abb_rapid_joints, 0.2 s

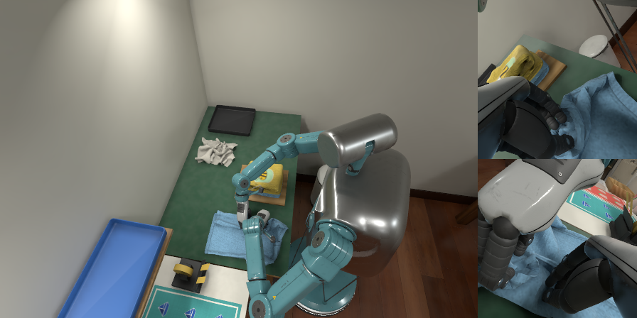R joints 71 1 -87 64 98 -60 -36, 404 111 20, -27 -6 -96, -9 100 -4, 4, tips 15 36 124, 21 55 125, 4 56 124. L joints 36 46 -54 125 65 -64 -26, 336 102 37, 0 0 -100, -8 100 0, 19, tips 15 -30 124, 21 -64 125, 4 -64 125. Torso joints 283. Base. Camera 168 592 1195, 30 -54 -78, -90 -42 -5
T_ROB_R: MoveAbsJ [71.1,0.9,-86.7,64.4,97.6,-59.6,-36.4], vmax, fine, tool0;
T_ROB_R: g_MoveTo 4.3;
T_ROB_R: Set_thumb [15.4,36.4,124.4];
T_ROB_R: Set_index [21.0,55.0,125.4];
T_ROB_R: Set_middle [4.1,56.4,124.5];
T_ROB_L: MoveAbsJ [36.2,46.2,-54.2,124.5,65.1,-64.5,-26.4], vmax, fine, tool0;
T_ROB_L: g_MoveTo 19.1;
T_ROB_L: Set_thumb [14.7,-29.9,124.2];
T_ROB_L: Set_index [21.2,-63.7,125.1];
T_ROB_L: Set_middle [4.3,-64.1,125.0];
Set_torso [282.8];
Set_base [0.0,0.0,0.0];

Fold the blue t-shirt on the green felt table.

T_ROB_R: MoveAbsJ [70.9,0.9,-86.9,64.1,97.5,-59.7,-36.5], vmax, fine, tool0;
T_ROB_R: g_MoveTo 5.4;
T_ROB_R: Set_thumb [15.8,36.6,123.7];
T_ROB_R: Set_index [21.0,55.5,125.0];
T_ROB_R: Set_middle [4.0,57.5,124.8];
T_ROB_L: MoveAbsJ [35.9,46.1,-54.4,124.0,64.9,-64.1,-26.8], vmax, fine, tool0;
T_ROB_L: g_MoveTo 20.1;
T_ROB_L: Set_thumb [14.7,-29.1,124.3];
T_ROB_L: Set_index [20.9,-64.2,125.2];
T_ROB_L: Set_middle [4.4,-64.6,125.0];
Set_base [-0.2,0.0,0.0];
